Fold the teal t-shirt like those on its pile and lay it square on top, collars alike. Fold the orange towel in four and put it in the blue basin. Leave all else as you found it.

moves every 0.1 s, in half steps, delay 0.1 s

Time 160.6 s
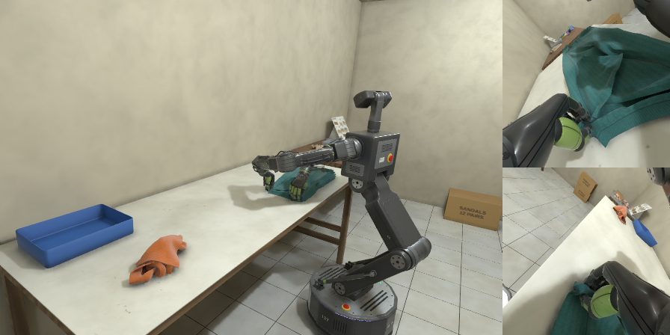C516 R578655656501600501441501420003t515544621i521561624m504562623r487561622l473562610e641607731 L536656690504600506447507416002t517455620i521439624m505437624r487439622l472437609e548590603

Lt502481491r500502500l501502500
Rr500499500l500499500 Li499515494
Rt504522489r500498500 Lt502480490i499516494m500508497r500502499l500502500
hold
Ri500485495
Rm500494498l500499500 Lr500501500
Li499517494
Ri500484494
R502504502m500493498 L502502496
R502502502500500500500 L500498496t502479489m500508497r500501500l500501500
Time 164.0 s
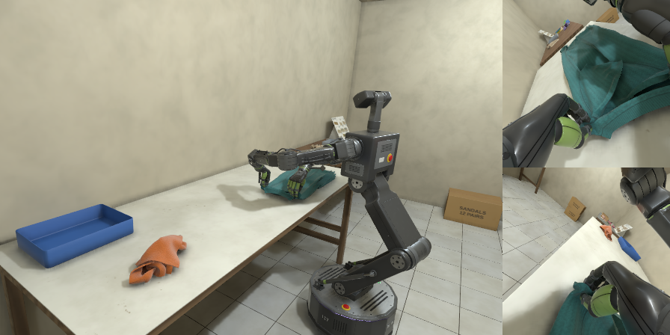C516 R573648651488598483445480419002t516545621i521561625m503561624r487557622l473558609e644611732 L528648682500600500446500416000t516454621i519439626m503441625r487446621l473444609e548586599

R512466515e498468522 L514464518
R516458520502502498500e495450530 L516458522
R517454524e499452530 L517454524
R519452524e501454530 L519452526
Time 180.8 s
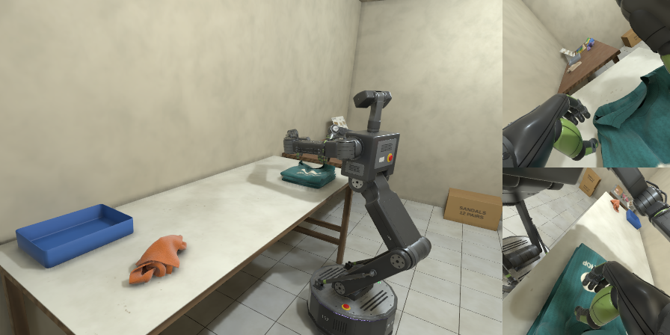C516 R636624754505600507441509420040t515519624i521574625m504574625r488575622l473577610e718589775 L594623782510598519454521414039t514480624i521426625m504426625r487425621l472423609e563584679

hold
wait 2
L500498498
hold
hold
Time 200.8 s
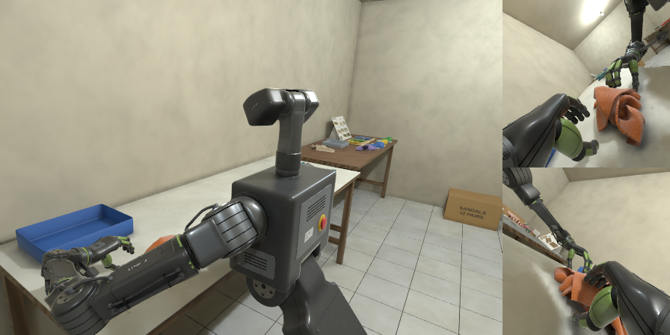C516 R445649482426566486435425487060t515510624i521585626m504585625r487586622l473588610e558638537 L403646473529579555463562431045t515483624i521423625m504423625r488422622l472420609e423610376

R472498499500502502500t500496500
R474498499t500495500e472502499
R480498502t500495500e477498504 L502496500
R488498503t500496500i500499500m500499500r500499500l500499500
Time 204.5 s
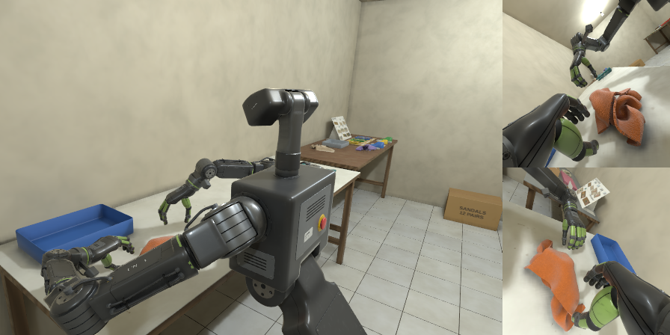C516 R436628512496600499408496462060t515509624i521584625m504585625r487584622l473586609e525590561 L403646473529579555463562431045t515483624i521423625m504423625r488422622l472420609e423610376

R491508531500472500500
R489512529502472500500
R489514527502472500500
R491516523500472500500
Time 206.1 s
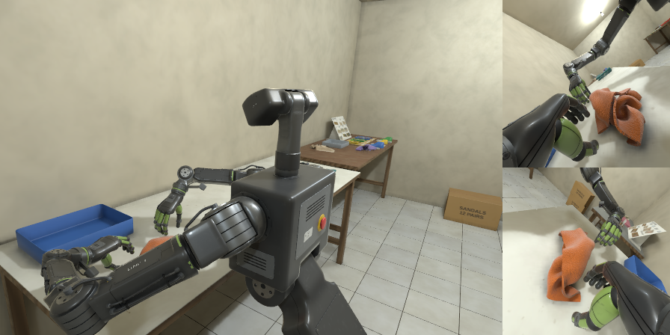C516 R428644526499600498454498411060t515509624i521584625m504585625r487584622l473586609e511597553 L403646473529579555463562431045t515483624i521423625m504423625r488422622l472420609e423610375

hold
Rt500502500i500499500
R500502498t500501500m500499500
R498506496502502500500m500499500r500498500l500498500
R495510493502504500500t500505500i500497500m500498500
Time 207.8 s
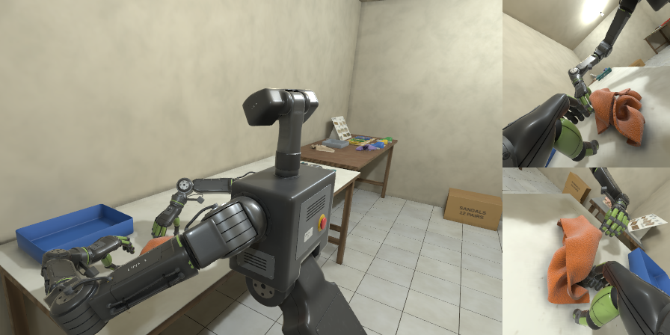C516 R426656523499600498448498415050t515514624i521580625m504580625r487580622l473582610e511603550 L403646473529579555463562431045t515483624i521423625m504423625r488422622l472420609e423610376

Rr500497500l500497500
Rt500507500i500497500m500498500
Rt500516498i500492499m500496499
Rt501524495i500488498m500493498
Rt501520496i500490499m500493499r500497500l500497500
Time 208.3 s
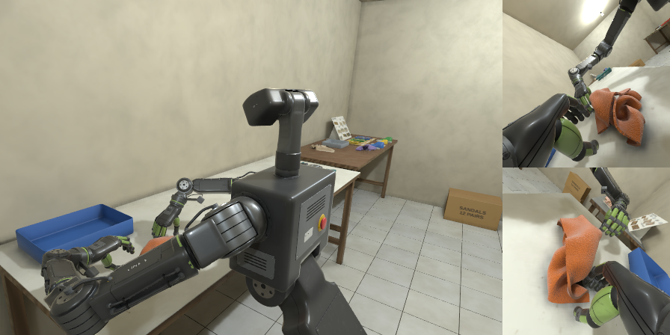C516 R426656523499600499448498415038t516522624i521575625m504577625r487577622l473579610e511603550 L403646473529579555463562431045t515483624i521423625m504423625r488422622l472420609e423610376

Rt501512497i500492499m500493499r500492500l500492500
Rt499485503i500505501m500501501r500498500l500498500
R504498500500500500500t499489503i500503501m500502501r500493500l500493500
Rt499496502i500501501m500501501r500495500
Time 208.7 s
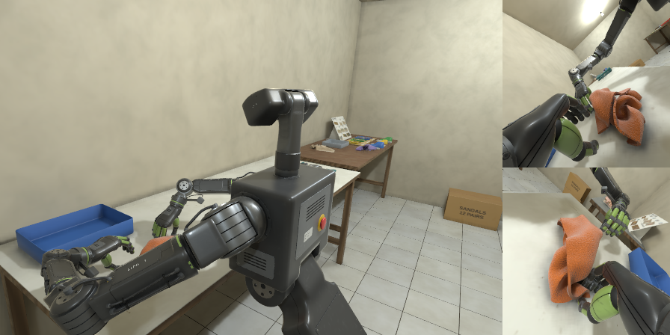C516 R426656523499600498448498415028t516528623i521571625m504572625r487572622l472574610e511603550 L403646473529578555463562431045t515483624i521423625m504423625r488422622l472420609e423610376

Rt500510499i500493500m500497500
Rt501520495i500489498m500494499
Rt502521493i500488497m500494499r500498500l500498500
Rt501509497i500494498r500497500l500497500
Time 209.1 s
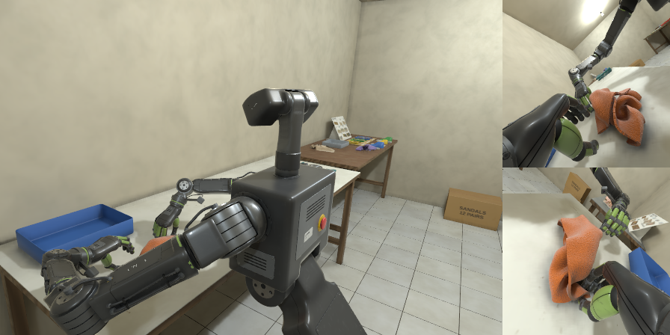C516 R426657523499600498448498415005t516544620i521561623m504568624r487567622l472569610e511603550 L403646473529579555463562431045t515483624i521423625m504423625r488422622l472420609e423610376

Rt499494503i500501501m500499501r500496500l500496500
Rt499491504i500502501m500501501l500496500
Rt499495503i500500501m500500501r500497500
Rt501505498i500495499m500497499r500497500l500497500
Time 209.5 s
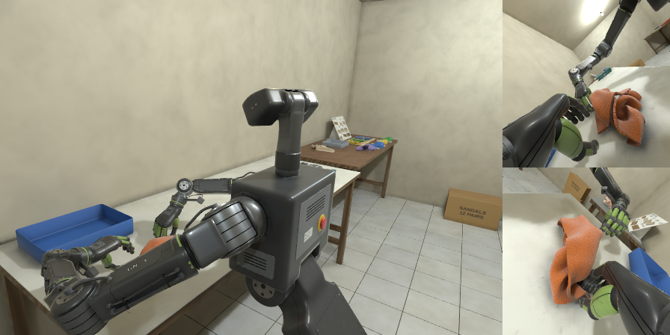C516 R426656523499600498448498415010t516540622i521562624m504567625r487563622l472565610e511603550 L403646473529578555463562431045t515483624i521423625m504423625r488422622l472420609e423610376

Rt502513495i499491498m500494499
Rt503520491i499488496m500492498r500498500l500498500
Rt503519491i499488496m500494498
Rt503521490i499487495m500495498r500498500l500498500
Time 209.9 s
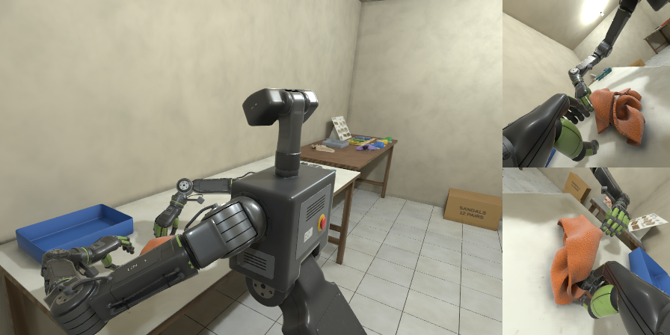C516 R426656523499600498448498415001t516544621i521559624m504560624r487560622l472562610e511603550 L403646473529579555463562431045t515483624i521423625m504423625r488422622l472420609e423610376

Rt503521489i500486495m500495498r500498500
Rt503521489r500498500l500498500
Rt503521489i500484495m500495499r500498500l500498500
Ri499484494
Rt502522489i498484494m501494498r500498500l500498500
Rt502523488i498483493r500498500
hold
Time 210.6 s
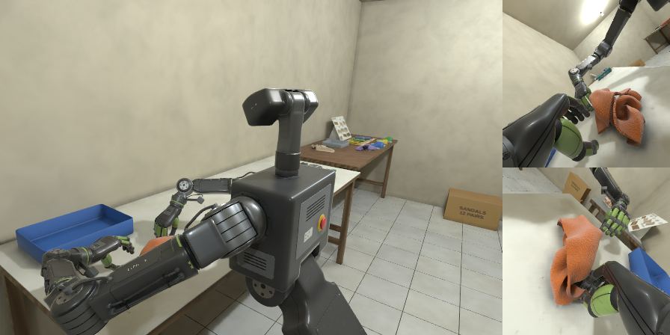C516 R426656523499600498448498415000t516545621i521559625m504559624r487556622l472558610e511603550 L403646473529578555463562431045t515483624i521423625m504423625r488422622l472420609e423610376

Rm500494498l500499500
hold
R502498500
R504490502500502500500t503523488m500494497 L500492498498498502500
R506478505500504500500r500499500 L499484494494496501500t500501500i500499500m500499500r500499500l500499500
R509464507500508502500i499482493 L499474490492494503500
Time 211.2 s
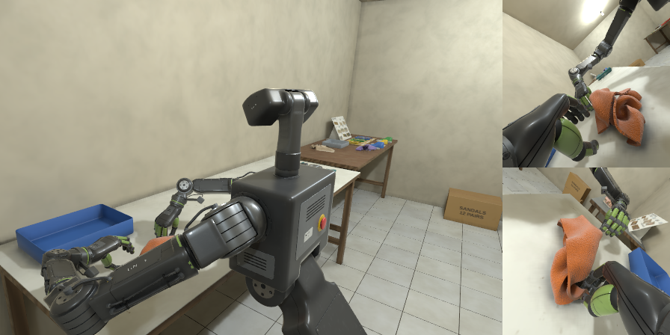C516 R426656523499600498447498415000t516546621i521559625m504558624r487555622l472557610e511603550 L403646473529579554463561430045t515483624i521423625m504423625r488422622l472420609e423610375

R513454507498510502500m500494498e518476520 L500470486489494507500t500502500i500498500m500498500r500498500
R515446510498512502500 L498466484485492506500m500499500l500499500
R517442514498514500500l501499500 L498462484485490506500t500502500m500499500r500498500l500498500
R520444516498518500500t502523488i499481493 L500464484485488506500i500499500m500499500r500499500
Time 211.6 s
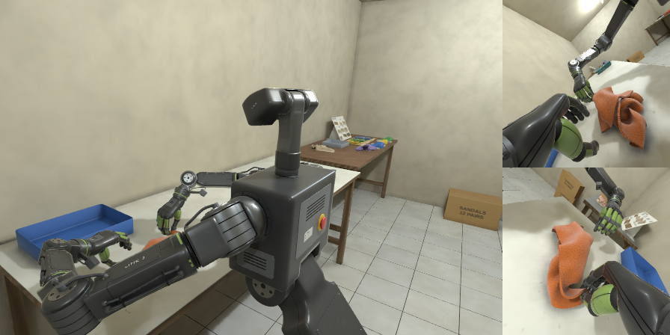C516 R428647525498600498442497419000t517546621i521560625m504557624r488554622l472557610e516598554 L402640470523584549464554424048t515485624i521421625m504421625r488421622l472419609e423604370

R520446516498520502500 L502468484485488506500i500499500r500499500
R524448517498524502500m501494498r500499500 L504470484487486505500t500501500
R526450519498528502500t503523487i497481492m501493497l500499500 L506472485488486503500t500501500i500499500m500499500r500499500l500499500
R528452519500530502500 L506474485488486503500
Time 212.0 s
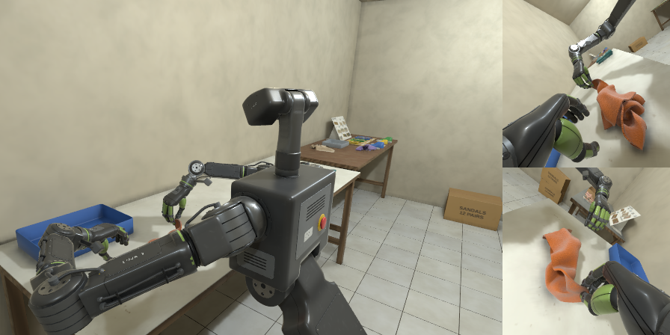C516 R433634529497600497428495431000t516547621i523558625m504557624r487554622l473556610e525592561 L401633466514590540471543414051t515486624i521420625m504420625r487420621l472418609e423596362

R530454521500528504500r500499500 L506474483488486503500t500501500i500499500m500499500r500499500
R532456522498528504500 L508476483490486503500i500499500
R532458522498528502500 L510478485490486503500t500501500i500499500m500499500r500499500l500499500
R532460522498528502500e545472515 L510480485488486503500i500499500
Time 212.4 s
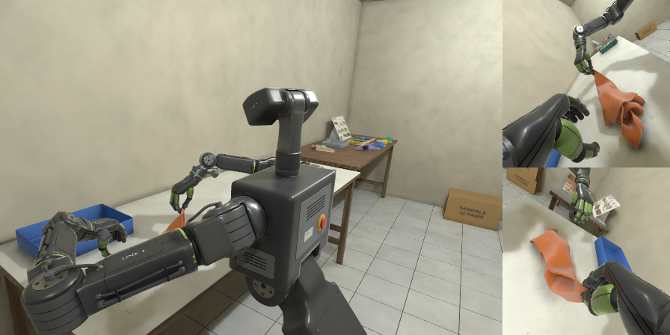C516 R438625533494600497416493446000t515547621i521558625m504557624r488553622l473555610e533589564 L402629462509594534479535409052t515487624i521420625m504419625r487419621l472417609e424591358

R534462522498528502500e545474513 L509482487488486503500t500501500i500499500m500499500r500499500e504474486
R534462522498530502500 L513484487488488503500
R532464522498530502500 L513484489490488503500
R534468522500528504500 L513490491490488501500
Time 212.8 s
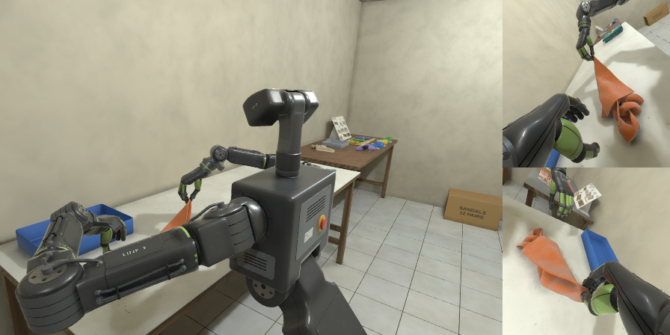C516 R445617538492600497406492466000t515547621i521558625m504557624r488553622l473555610e543584566 L403625459504597526488526404054t515487624i521419625m504419625r487418621l472416609e425586355

R534468522500528504500 L513488491492488501500
R534468522500528504500 L513488491492488501500
R534470520500528504500 L513490491492488499500
R536472520500528504500 L515490492492488499500
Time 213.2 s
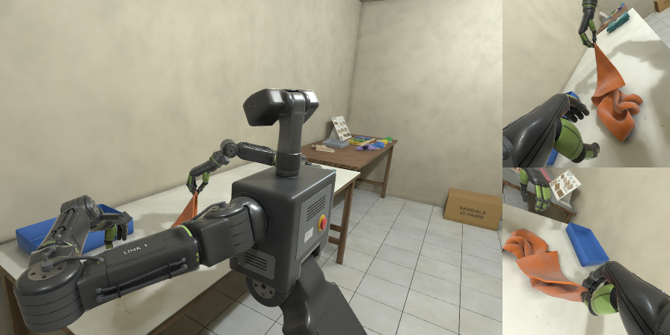C516 R452611543489599499401489487000t515547621i521558625m504557624r488553622l473555610e553581567 L406623457501598519496519402054t515488624i521419625m504418625r487418621l472416609e426583353

R538472522502528504500 L515490492494488499500
R538472522502530504500 L515492492494488501500
R536476520500528504500 L513494493492490501500
R532480520500524504500 L513494493492490499500
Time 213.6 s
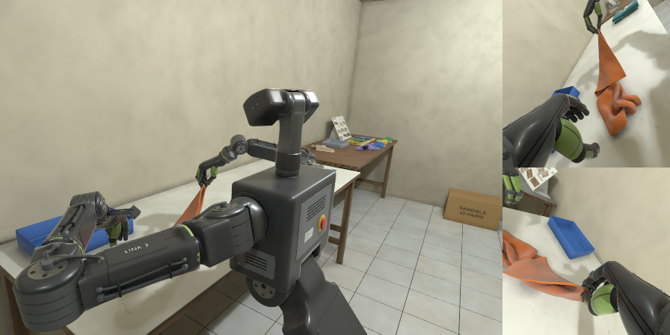C516 R460604549485599503402485512000t515548621i521558625m504557624r488553622l473555610e563578567 L409622455499599513507513401054t515488624i521419625m504418625r487418621l472416609e427582351

R528484517500522502500 L513496495494490499500
R523486513500518502500t504523488 L510498497
R517490508500512502500 L508498499498496500500
R510494503
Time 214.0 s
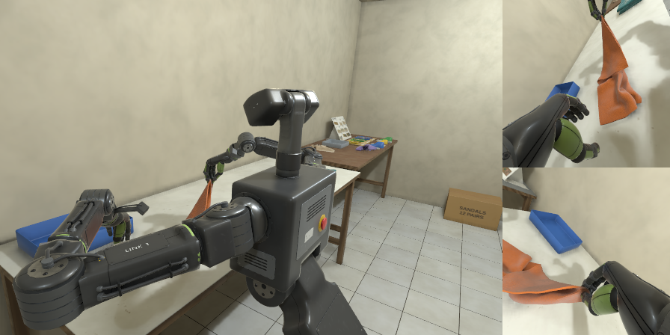C516 R465601552484599504405483525000t515548621i521558625m504557624r488553622l473555610e567578566 L411621454499600510512510401054t515488624i521419625m504418625r487418621l472416609e427581351

Rl500499500 L502498498
hold
hold
hold
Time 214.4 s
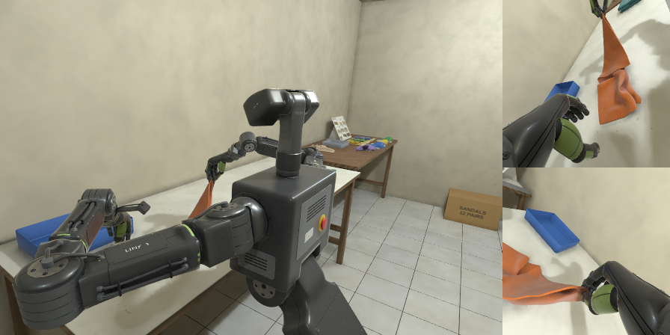C516 R466601553483598505405483528000t515548621i521559626m504557624r488553622l473554610e568577566 L411621454499600509513509401054t515488624i521419625m504418625r487418621l472416609e427581351

hold
R502498498
hold
R502498498
hold
R502498498
hold
R500494498
R500486496502500504500
R499476494501500506500
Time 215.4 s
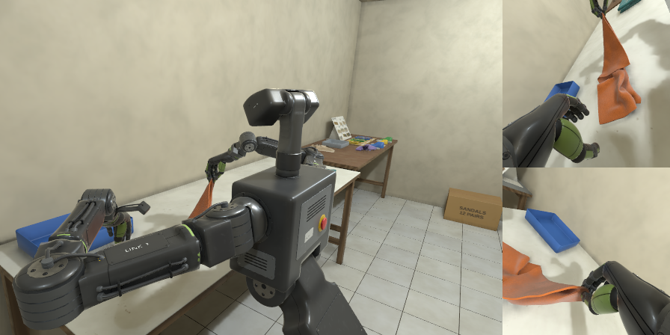C516 R466601553483599505405483527000t515548621i521559626m504557624r488553622l473554610e568577566 L411621454499600509513509401054t515488624i521419625m504418625r487418621l472416609e427581351

R497466494503500508500
R493456491503500510500
R491450489503498512500
R491448489504498515500
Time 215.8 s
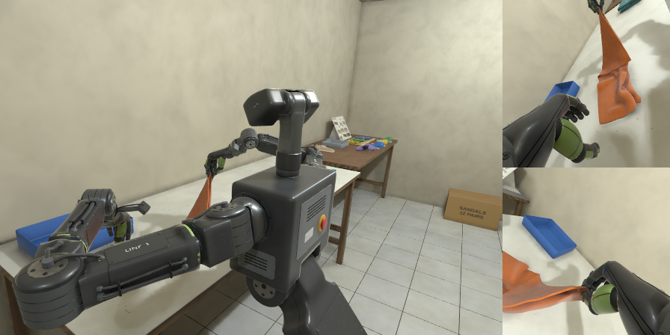C516 R465594551477597507407477527000t515548621i521558626m504557624r488553622l473554610e568576566 L411621454499600509513509401054t515488624i521419625m504418625r487418621l472416609e427581351

R491446489504498515500e494484499
R491446489504498515500
R489446489504498515500
R489448487502498514500
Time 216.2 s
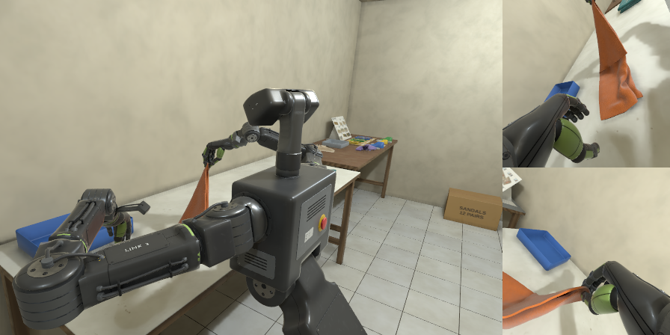C516 R462583549467594509409466525000t515548621i521558626m504557624r488553622l473554610e566574566 L411621454499600509513509401054t515488624i521419625m504418625r487418621l472416609e427581351

R489448489502498514500
R489448489504500515500
R489448487504500515500
R490448485504498515500
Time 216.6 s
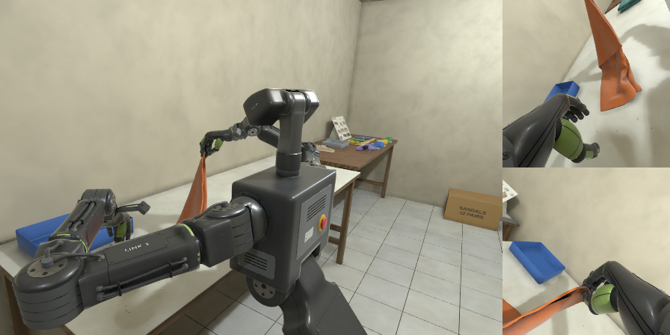C516 R458570547456589512414455522000t515548621i521558626m504557624r488553622l473554610e562571567 L411621454499600509513509401054t515488624i521419625m504418625r487418621l472416609e427581351

R489448487504498517500
R487448487502498516500
R487450487502498516500
R487450487504500515500
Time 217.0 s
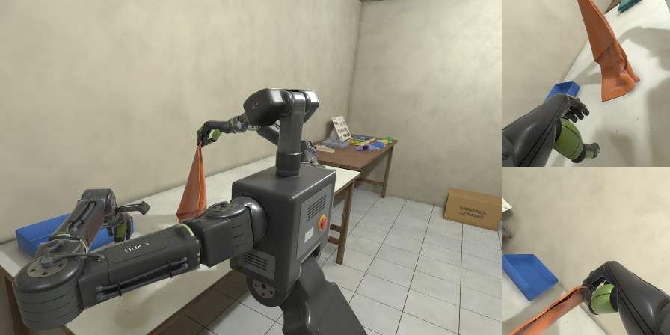C516 R455561544447584513418446520000t515548621i521558626m504557624r488553622l473554610e559570567 L411621454499600509513509401054t515488624i521419625m504418625r487418621l472416609e427581351

R488450485504500515500e482484500
R488450485504498517500
R488450485504498517500
R485450486504498517500
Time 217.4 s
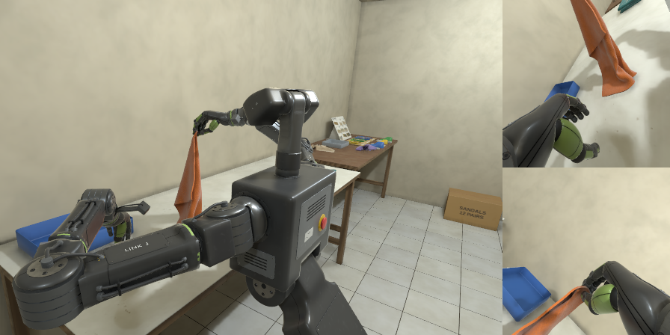C516 R452550541438577515425436518000t515548621i521558626m504557624r488553622l473554610e555567567 L411621454499600509513509401054t515488624i521419625m504418625r487418621l472416609e427581351

R486450484504498517500
R488454485502500514500
R487458487503500512500
R491466489503498510500
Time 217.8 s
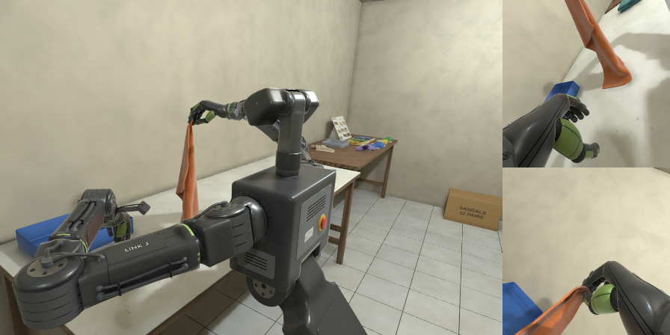C516 R448539538429569516433428515000t515548621i521558626m504557624r488553622l473554610e550565567 L411621454499600509513509401054t515488624i521419625m504418625r487418621l472416609e427581351

R495476491501498508500
R499484494501500506500
hold
R502496498
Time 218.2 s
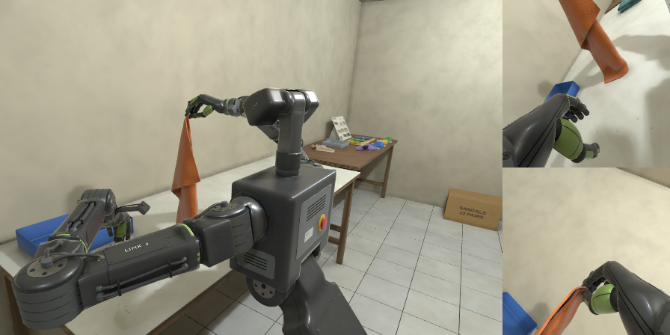C516 R445534537425564517437423514000t515548621i521558626m504558624r488553622l473554610e546564566 L411621454499600509513509401054t515488624i521419625m504418625r487418621l472416609e427581351

hold
hold
hold
hold
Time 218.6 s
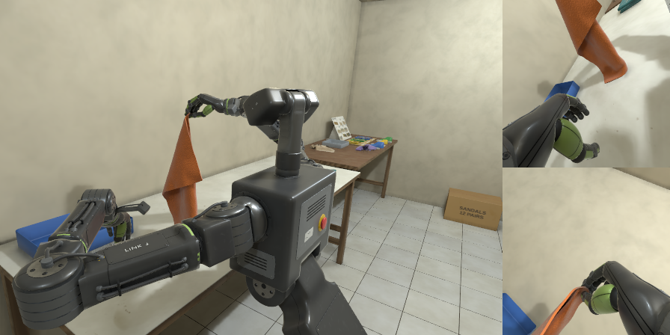C516 R445534537425564517437423514000t515548621i521558626m504558624r488553622l473554610e546564566 L411621454499600509513509401054t515488624i521419625m504418625r487418621l472416609e427581351

hold
hold
hold
hold
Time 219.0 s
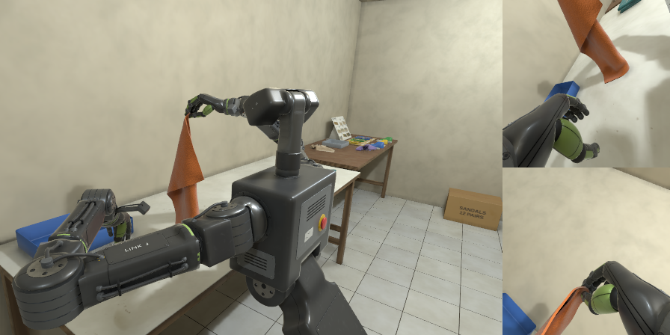C516 R445534537425564517437423514000t515548621i521558626m504558624r488553622l473554610e546564566 L411621454499600509513509401054t515488624i521419625m504418625r487418621l472416609e427581351

hold
hold
hold
hold
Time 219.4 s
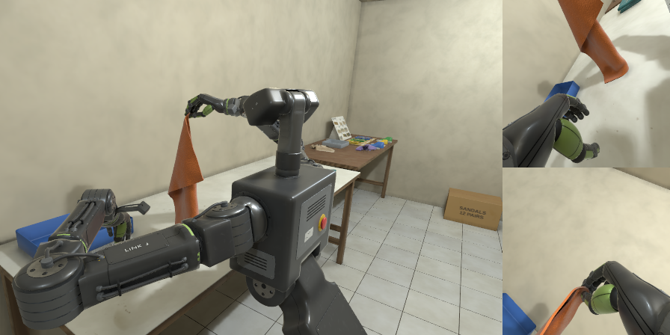C516 R445534537425564517437423514000t515548621i521558626m504558624r488553622l473554610e546564566 L411621454499600509513509401054t515488624i521419625m504418625r487418621l472416609e427581351

hold
hold
hold
hold
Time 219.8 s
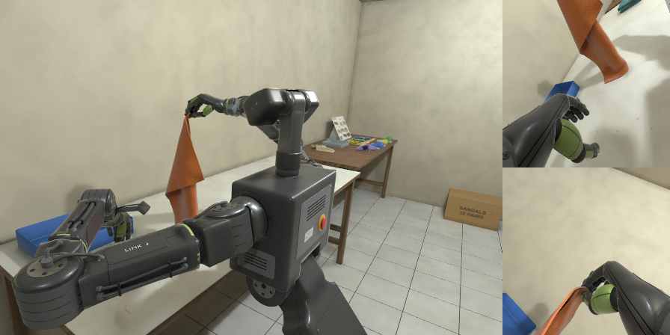C516 R445534537425564517437423514000t515548621i521558626m504558624r488553622l473554610e546564566 L411621454499600509513509401054t515488624i521419625m504418625r487418621l472416609e427581351

hold
hold
hold
hold
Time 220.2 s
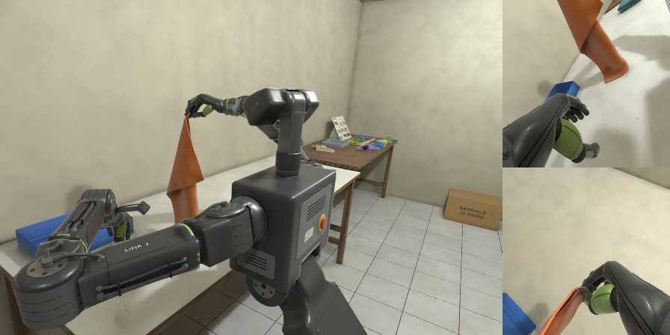C516 R445534537425564517437423514000t515548621i521558626m504558624r488553622l473554610e546564566 L411621454499600509513509401054t515488624i521419625m504418625r487418621l472416609e427581351

hold
hold
hold
hold
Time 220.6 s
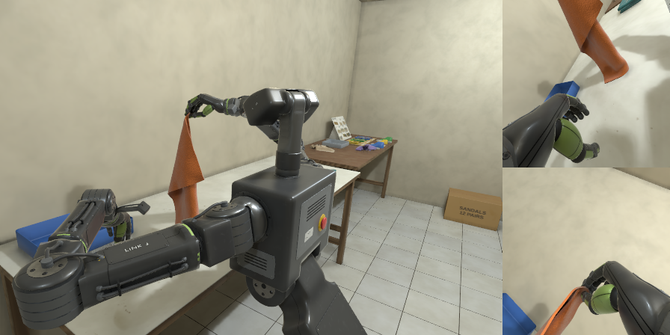C516 R445534537425564517437423514000t515548621i521558626m504558624r488553622l473554610e546564566 L411621454499600509513509401054t515488624i521419625m504418625r487418621l472416609e427581351

hold
hold
hold
hold
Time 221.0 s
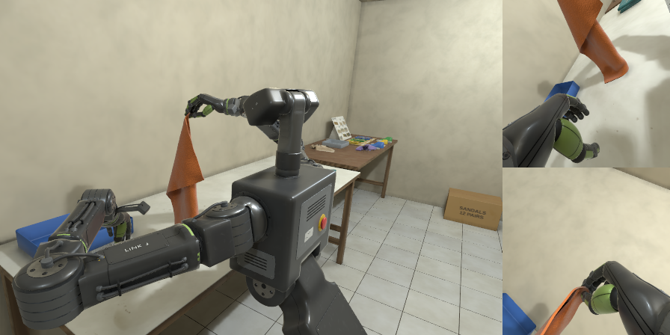C516 R445534537425564517437423514000t515548621i521558626m504558624r488553622l473554610e546564566 L411621454499600509513509401054t515488624i521419625m504418625r487418621l472416609e427581351

hold
hold
R502494498 L500494502502498500500
R500492498500502502500 L499488506506496499500
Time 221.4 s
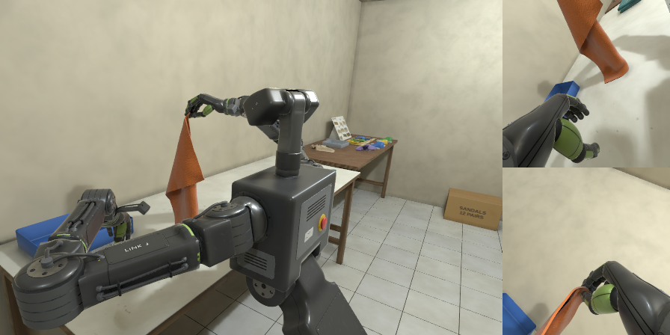C516 R445534537425564517437423514000t515548621i521558626m504558624r488553622l473554610e546564566 L411621454499600509513509401054t515488624i521419625m504418625r487418621l472416609e427581351

R498488500500504502500 L497482508510494497500
R496484500500506502500 L495476511514494498500
R494480497502508502500 L494472513518492498500
R492478495502508502500 L494470515521490496500
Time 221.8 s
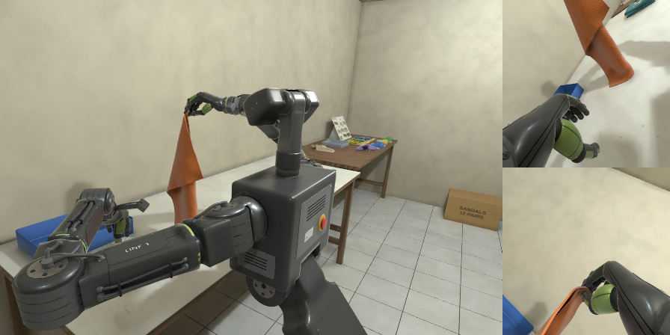C516 R444532537425564519438423516000t515548621i521558626m504558624r488553622l473554610e544563566 L410618456500599516517516403054t515488624i521419625m504418625r487418621l472416609e428581351

R490478497502510502500 L496470518521490496500
R490480497502510502500 L498470520521490496500
R490480497500508504500 L498470520523490496500
R490482497500508504500e483482492 L500470518523490496500
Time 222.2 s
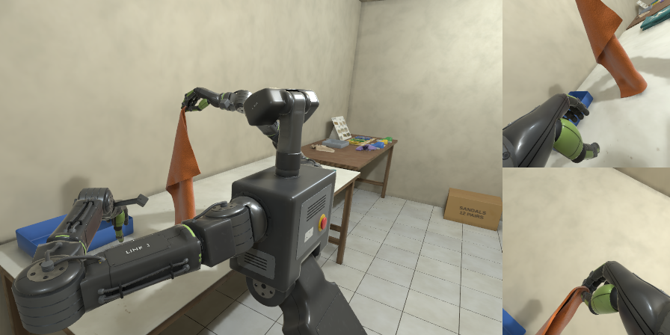C516 R441527536426562525441422519000t515548621i521558626m504558624r488553622l473554610e538558564 L408611461501594533526532409054t515488624i521419625m504418625r487418621l472416609e429581349

R488484497502508502500 L500470518521490496500
R488482497502508502500 L500470518521490496500
R487484494502508502500 L502470518521490496500
R488486497502510504500 L502470518521490496500
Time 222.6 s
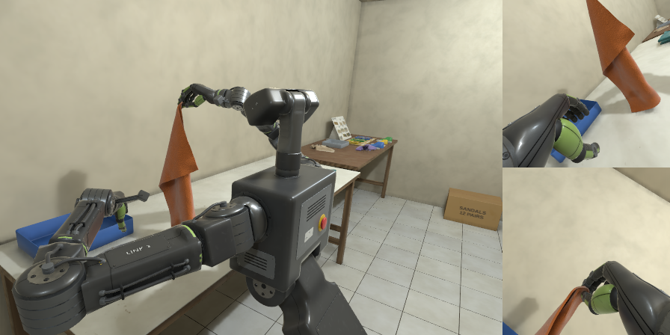C516 R438524536426561530443421522000t515548621i521559626m504558624r488553622l473554610e533555562 L408604466501588548534545417054t515488624i521419625m504418625r487418621l472416609e429581348

R488488497500508504500 L504470519523490496500
R486490496500508502500 L504470519521490496500
R486492496502510502500 L506470519521490494500
R485494494502510502500 L506470519521490492500
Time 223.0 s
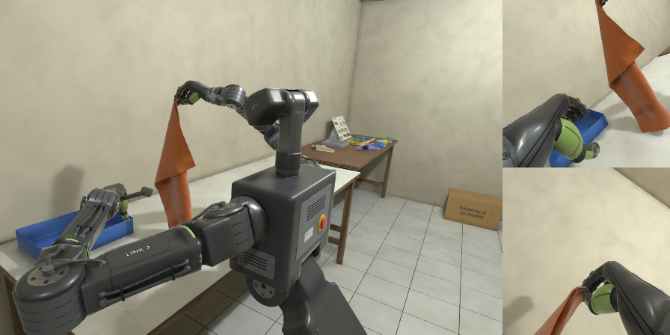C516 R435522536427559534446420525000t515548621i521559626m504558624r488553622l473554610e530553560 L408599470500580560541555427054t515488624i521419625m504418625r487418621l472416609e429582349

R484494496502510502500 L506470519519490490500
R482494496502512502500 L508468521517490488500
R483494494502512502500 L510470521515490488500
R481494494502512502500 L510470521515492488500
